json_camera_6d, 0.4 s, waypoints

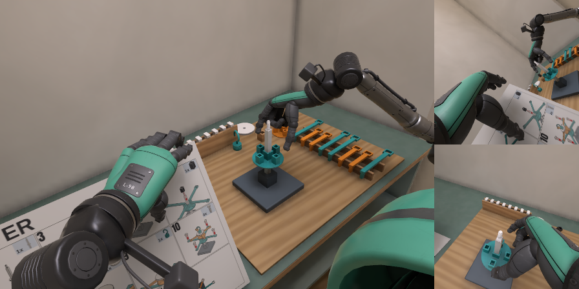R 136 -19 694, -29 91 31, -59 -42 69, 57, tips 15 -2 124, 14 95 125, 6 44 74, -10 40 66, -22 39 60. L -72 58 449, 8 22 97, -32 93 -18, 96, tips 15 12 123, 21 -106 124, 4 -106 125, -13 -107 122, -28 -104 102. Base. Camera 565, -9 -81 -57
{"right": {"position": [0.136, -0.019, 0.694], "rotation": [-0.756, -0.015, -0.655, -0.588, -0.425, 0.689], "gripper": 0.057, "thumb": [0.015, -0.002, 0.124], "index": [0.014, 0.095, 0.125], "middle": [0.006, 0.044, 0.074], "ring": [-0.010, 0.040, 0.066], "little": [-0.022, 0.039, 0.060]}, "left": {"position": [-0.072, 0.058, 0.449], "rotation": [0.943, 0.299, -0.144, -0.322, 0.929, -0.182], "gripper": 0.096, "thumb": [0.015, 0.012, 0.123], "index": [0.021, -0.106, 0.124], "middle": [0.004, -0.106, 0.125], "ring": [-0.013, -0.107, 0.122], "little": [-0.028, -0.104, 0.102]}, "base": [0.000, 0.000, 0.000]}

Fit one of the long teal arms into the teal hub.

{"right": {"position": [0.136, -0.019, 0.694], "rotation": [-0.750, -0.023, -0.661, -0.594, -0.417, 0.688], "gripper": 0.073, "thumb": [0.015, -0.010, 0.123], "index": [0.021, 0.104, 0.124], "middle": [0.005, 0.069, 0.117], "ring": [-0.010, 0.040, 0.065], "little": [-0.021, 0.039, 0.059]}, "left": {"position": [-0.072, 0.057, 0.449], "rotation": [0.943, 0.299, -0.144, -0.322, 0.929, -0.182], "gripper": 0.096, "thumb": [0.015, 0.012, 0.123], "index": [0.021, -0.106, 0.124], "middle": [0.004, -0.106, 0.125], "ring": [-0.013, -0.107, 0.122], "little": [-0.028, -0.104, 0.102]}, "base": [0.000, 0.000, 0.000]}
